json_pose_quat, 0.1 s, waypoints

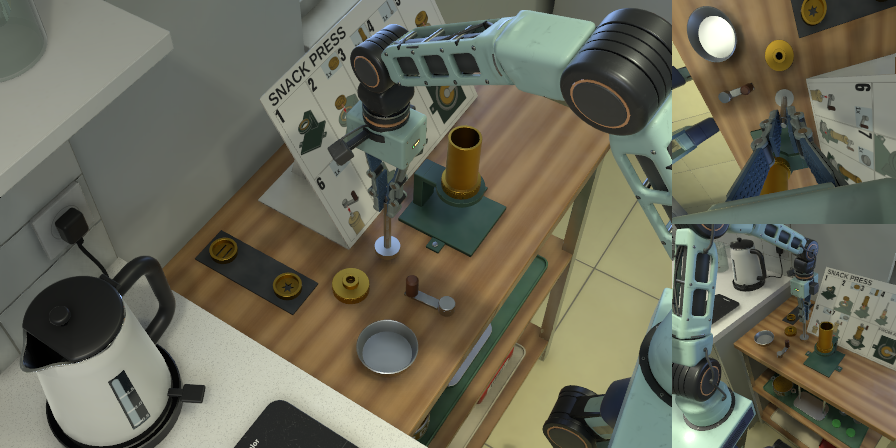R 509 -79 142, -1 0 -100, 99 -16 -1, 11. Base. Camera 155 686 1176, 31 -53 -79, -89 -45 -5
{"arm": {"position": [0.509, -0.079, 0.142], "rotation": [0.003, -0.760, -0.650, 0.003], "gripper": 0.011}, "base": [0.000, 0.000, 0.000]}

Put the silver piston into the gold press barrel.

{"arm": {"position": [0.505, -0.092, 0.182], "rotation": [0.002, -0.686, -0.728, 0.001], "gripper": 0.000}}
